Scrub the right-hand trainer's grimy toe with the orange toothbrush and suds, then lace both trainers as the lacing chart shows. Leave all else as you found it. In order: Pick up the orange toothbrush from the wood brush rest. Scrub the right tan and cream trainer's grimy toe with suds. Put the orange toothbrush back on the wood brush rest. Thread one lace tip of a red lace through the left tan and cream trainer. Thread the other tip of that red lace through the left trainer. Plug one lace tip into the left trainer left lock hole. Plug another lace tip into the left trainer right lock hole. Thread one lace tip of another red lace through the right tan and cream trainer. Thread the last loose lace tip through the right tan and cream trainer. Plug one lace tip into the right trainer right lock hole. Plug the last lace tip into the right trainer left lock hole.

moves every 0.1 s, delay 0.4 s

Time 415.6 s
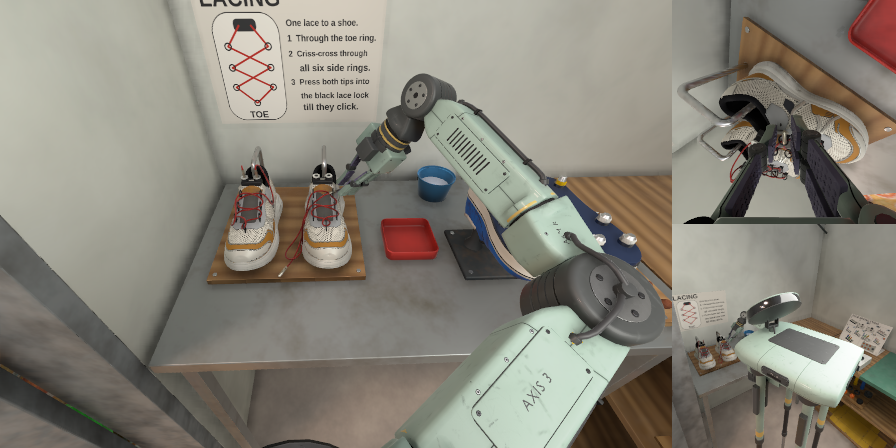C542 R510590388445582519542546422017e573568294 E483541

hold
hold
hold
hold
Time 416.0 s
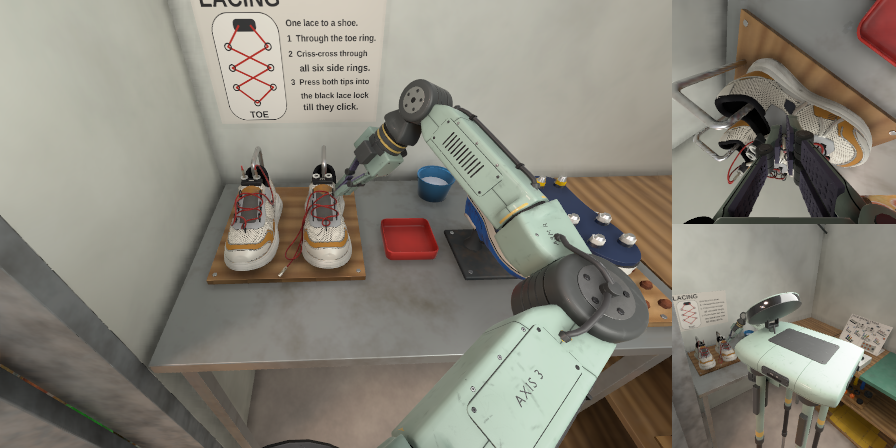C542 R509593388445581519542546422005e572570296 E483541

R502500502
R505499503
R507499503
R506500502499502499500
R505499497493513493500e500480497
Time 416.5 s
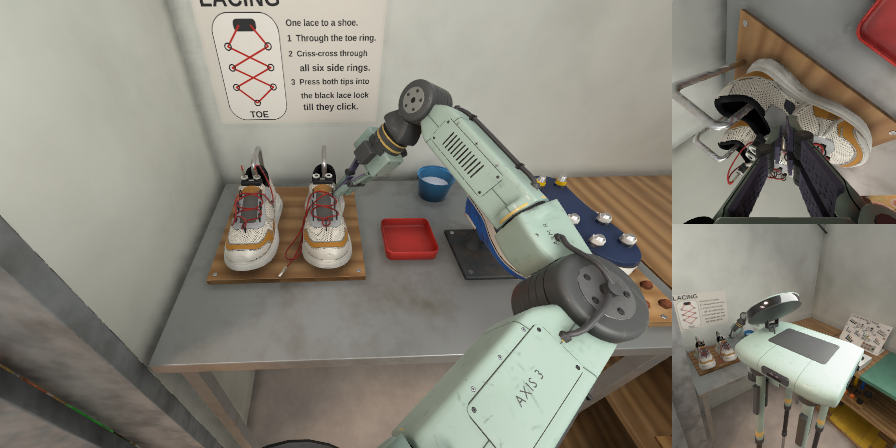C542 R509593388445581519542546422005e572570296 E483541

R503498491486526486500e497460496
R502497487485533483500e493452496
R502497487487535483500e489454497
R502498487490536483500e486456498
